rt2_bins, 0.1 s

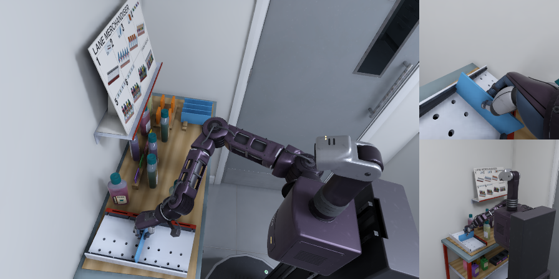R 509 72 70, 8 23 -97, 95 28 14, 0, tips 13 33 104, 17 44 105, 5 42 105, -10 40 102, -22 39 90. Base. Camera 303 380 954, 9 -68 -73, -96 -25 12

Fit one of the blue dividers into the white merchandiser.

0 128 128 129 128 128 128 253 128 128 128 128 128 128 128 129 128 128 128 128 128 128 128 128 128 128
